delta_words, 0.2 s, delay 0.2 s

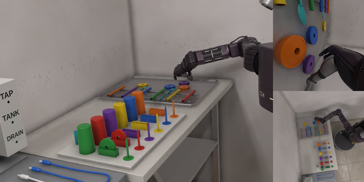R 202 519 1859, 32 71 63, -89 0 45, 52, tips 13 -5 105, 12 82 106, 5 37 57, -8 34 49, -18 34 44. Base. Camera 555, -3 29 96, 100 9 0

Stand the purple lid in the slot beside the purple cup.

R right 2 up 2 near 3 tipaway 3 ccw 11 tipright 1 close 1t500501500i500500500m500500505r500501505l500499504 B500500500
